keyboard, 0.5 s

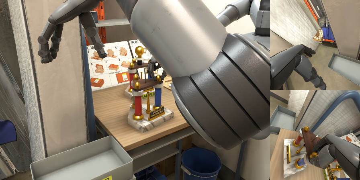R 100 314 916, 0 100 1, -100 0 6, 17, tips 16 30 123, 25 63 125, 6 63 124, -13 42 56. L -138 101 477, 1 100 1, 100 -1 1, 96, tips 17 13 122, 29 -106 123, 6 -107 125, -18 -107 121. Base. Camera 509, -1 38 93, 100 3 0

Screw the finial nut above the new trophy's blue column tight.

R> a1 r1 e54 x15
